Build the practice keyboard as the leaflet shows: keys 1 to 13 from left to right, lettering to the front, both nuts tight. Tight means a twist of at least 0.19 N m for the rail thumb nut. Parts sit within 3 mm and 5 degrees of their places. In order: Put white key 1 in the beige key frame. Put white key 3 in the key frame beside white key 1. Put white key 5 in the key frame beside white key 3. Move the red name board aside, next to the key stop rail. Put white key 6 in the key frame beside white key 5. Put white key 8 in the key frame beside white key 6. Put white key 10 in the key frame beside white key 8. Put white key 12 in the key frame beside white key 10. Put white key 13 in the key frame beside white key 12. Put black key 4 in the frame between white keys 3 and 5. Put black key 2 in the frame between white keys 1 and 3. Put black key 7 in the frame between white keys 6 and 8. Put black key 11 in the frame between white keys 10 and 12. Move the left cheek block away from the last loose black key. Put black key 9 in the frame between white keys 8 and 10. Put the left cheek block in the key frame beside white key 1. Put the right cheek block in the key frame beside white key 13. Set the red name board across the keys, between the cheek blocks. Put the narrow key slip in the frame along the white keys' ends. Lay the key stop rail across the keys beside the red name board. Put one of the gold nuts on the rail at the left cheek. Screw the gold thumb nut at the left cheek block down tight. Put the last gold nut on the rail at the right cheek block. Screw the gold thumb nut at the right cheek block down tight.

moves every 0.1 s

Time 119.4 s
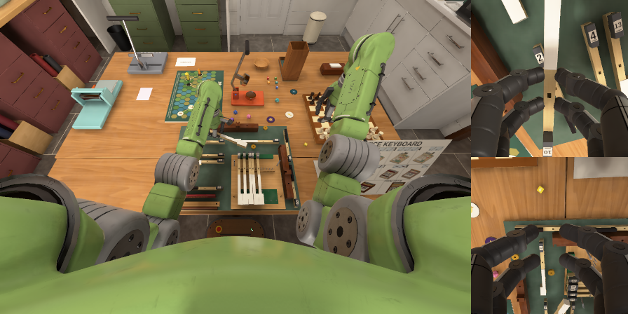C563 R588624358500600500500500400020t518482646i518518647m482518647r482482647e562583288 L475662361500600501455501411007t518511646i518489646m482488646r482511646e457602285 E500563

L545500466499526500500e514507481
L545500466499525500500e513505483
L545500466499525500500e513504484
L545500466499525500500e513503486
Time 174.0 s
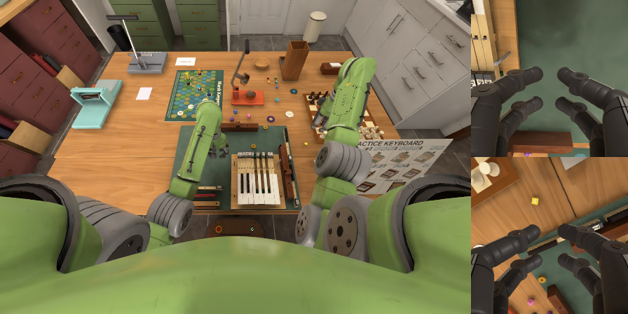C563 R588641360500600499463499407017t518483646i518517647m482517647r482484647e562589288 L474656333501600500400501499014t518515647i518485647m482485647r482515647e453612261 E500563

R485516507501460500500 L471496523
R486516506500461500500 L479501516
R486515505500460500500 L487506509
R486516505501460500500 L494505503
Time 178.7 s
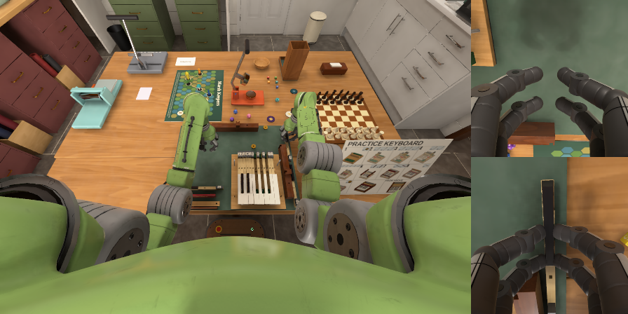C563 R568680370500600500600500497004t518490646i518510646m482510646r482490646e555600296 L465657341500600500400500499014t518515647i518485647m482485647r482515647e452613267 E500563

R500479499e499500497
R500466499
R499456498
R497450496
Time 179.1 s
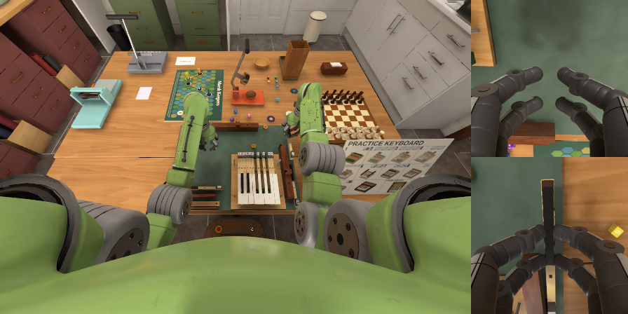C563 R568667370500600501600500497004t518490646i518510646m482510646r482490646e555597293 L465656341500600500400500499014t518515647i518485647m482485647r482515647e452612267 E500563

R495451493499502500500
R491464488499511500500
R488481484499521501500
R486493481499529501500
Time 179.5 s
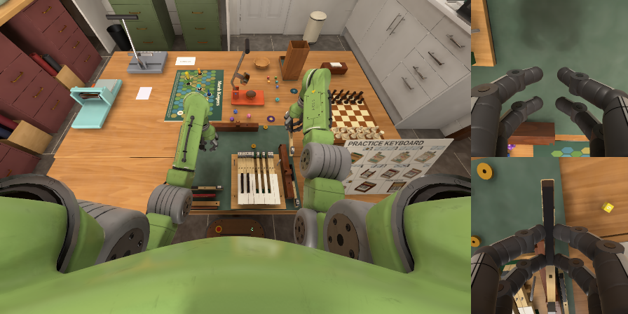C563 R565653366500600501598501482004t518490646i518510646m482510646r482490646e553592289 L465656341500600500400500499014t518515647i518485647m482485647r482515647e452612267 E500563

R486497480499533501500
R484500478499534501500
R483500476499534501500
R482500475499534501500
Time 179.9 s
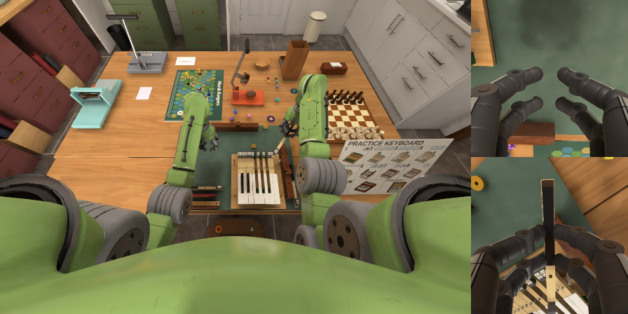C563 R559652357499600501579502438004t518490646i518510646m482510646r482490646e550596280 L465656341500600500400500499014t518515647i518485647m482485647r482515647e452612267 E500563

R482499475499534501500
R482500476499534501500
R481500476499533501500
R482500475499533501500
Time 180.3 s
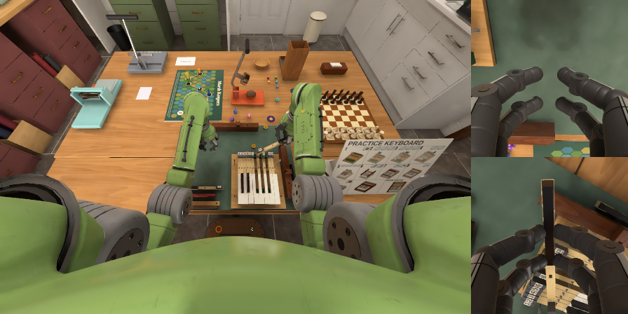C563 R552653347499600502540502408004t518490646i518510646m482510646r482490646e548601270 L465656341500600500400500499014t518515647i518485647m482485647r482515647e452612267 E500563

R482499475499534501500
R482500475499534501500 L500499499
R482500476500534502500
R482500476500534502500
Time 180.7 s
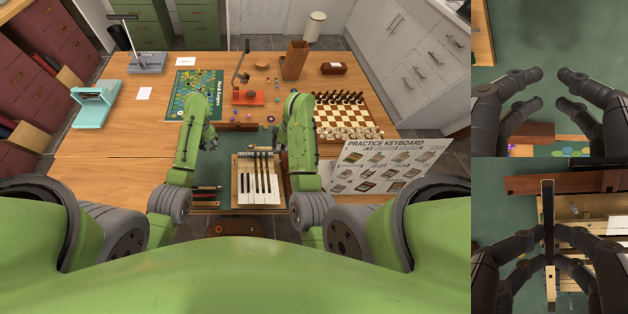C563 R544653337499600503492503400004t518490646i518510646m482510646r482490646e546606260 L465656341500600500400500499014t518515647i518485647m482485647r482515647e452612267 E500563

R482500475499534502500
R482500475499534501500
R482500475499534501500
R482500476499534501500
